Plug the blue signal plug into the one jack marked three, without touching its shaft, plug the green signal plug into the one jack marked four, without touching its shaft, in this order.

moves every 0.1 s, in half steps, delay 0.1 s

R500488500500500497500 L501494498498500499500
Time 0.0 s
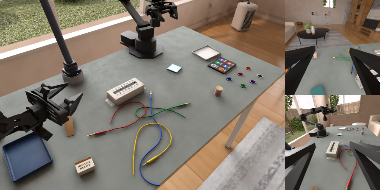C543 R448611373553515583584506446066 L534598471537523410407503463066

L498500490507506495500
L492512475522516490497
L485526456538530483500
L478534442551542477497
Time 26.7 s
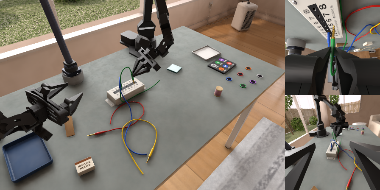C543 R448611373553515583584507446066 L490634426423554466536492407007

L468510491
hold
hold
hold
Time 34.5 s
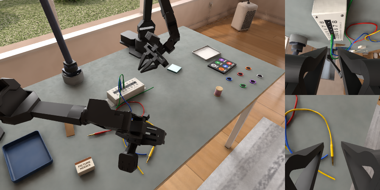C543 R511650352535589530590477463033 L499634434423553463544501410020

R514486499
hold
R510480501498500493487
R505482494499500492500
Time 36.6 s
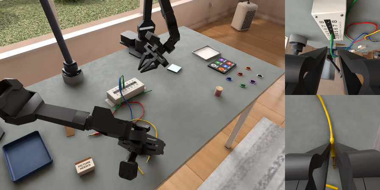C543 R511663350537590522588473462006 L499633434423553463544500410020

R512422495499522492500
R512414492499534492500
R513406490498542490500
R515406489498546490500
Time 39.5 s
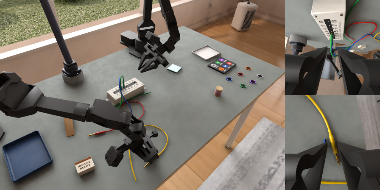C543 R512662343539592496549475416019 L499633433424553463544500410020

R513394500
hold
hold
hold
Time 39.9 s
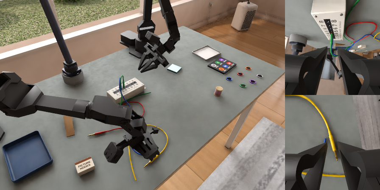C543 R511658343537593496550476416019 L499633433424553463544500410020

R498398499499500486514
R482374500
R467352498
R461346496
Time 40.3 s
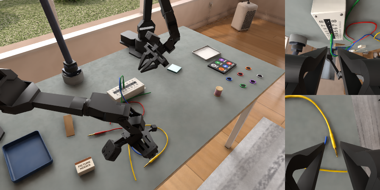C543 R509654343537593496550477416033 L499633433424553463544500410020

R471368497
hold
R494422498
hold
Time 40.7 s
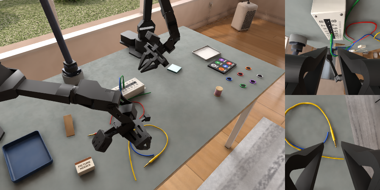C543 R505643343539592496549476416033 L499633433424553463544500410020

hold
R503434497
hold
hold
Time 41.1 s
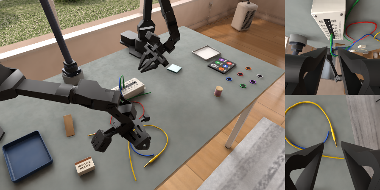C543 R504644343538592496549476416033 L499633433424553463544500410020

hold
hold
hold
hold
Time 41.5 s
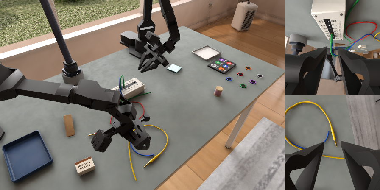C543 R504644343538592496549476416033 L499633433424553463544500410020

done
